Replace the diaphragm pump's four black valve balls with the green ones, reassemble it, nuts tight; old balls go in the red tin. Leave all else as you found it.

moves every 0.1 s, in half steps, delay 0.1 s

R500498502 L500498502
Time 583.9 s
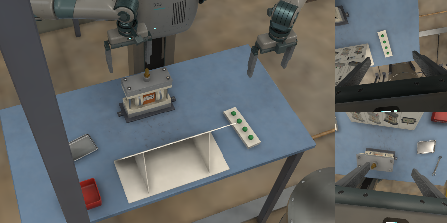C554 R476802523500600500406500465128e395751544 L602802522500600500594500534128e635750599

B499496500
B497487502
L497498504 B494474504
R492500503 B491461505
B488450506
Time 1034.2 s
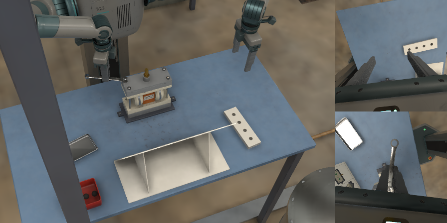C554 R451839539500600499514501599013e373748517 L586829558500600500536500407098e607785637

R508496542502558500500e527464520
R512496540502558500500e531462523
R514496540502558500500e533460525
R517496539502558498500e531464525
R521496537502560498500e537466523
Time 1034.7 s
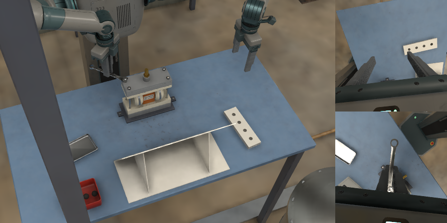C554 R453839546499600499548501588013e378741522 L586829558500600500536500407098e607785637

R523496536502560498500e539466524
R527496536504560499500e541468526
R529496535504560499500
R532496531502560498500
R534496529502560498500
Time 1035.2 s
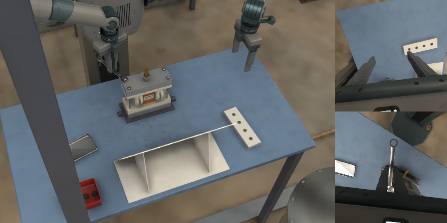C554 R457839551499600499576502565013e385733527 L586829558500600500536500407098e607785637

R538496528503560496500
R541496526503562496500
R543496524503562494500
R546496521503562494500
R548496517503560494500
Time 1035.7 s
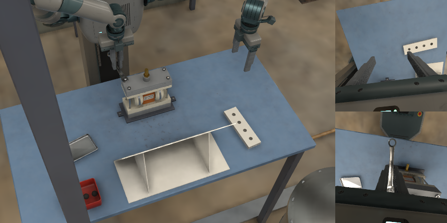C554 R461839555497600499594503534015e394727534 L586829558500600500536500407098e607785637

R550496515501560494500
R553496512501560494500
R555496508501562492500
R556496504501562492500
R557496500499562492500
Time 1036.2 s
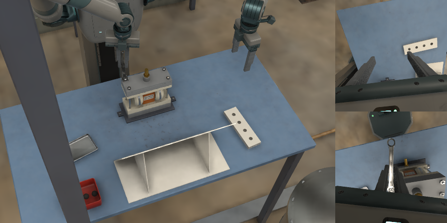C554 R467839556496600500600504498016e402723540 L585829558500600500536500407098e607785637

R559496496499562492500
R560496490499562492500
R559496486497562492500
R557496482497558492500
R551496483495546489500
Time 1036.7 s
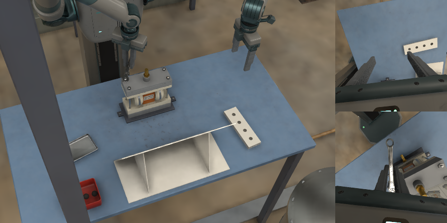C554 R473839557494600501593506463018e410720545 L585828558500600500536500407098e607785637

R551496481
hold
hold
hold
R541496484496498485500
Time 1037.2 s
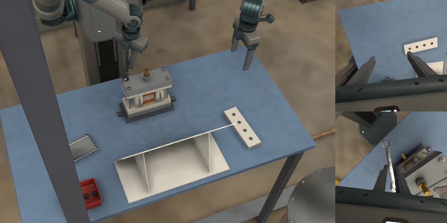C554 R473839557493600502588507453020e413720547 L585828559500600500536500407098e607785637

R534496489496484483500
R523496491496472483500
R517496496496466485500
R516496504496476487500
R516496514
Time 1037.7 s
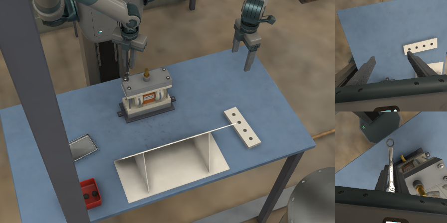C554 R473839557496600501596504471015e409721544 L586829558500600500536500407098e607785637

R517496525
R518492531
R518468533
R518438529503506494500
R519404523505502495500
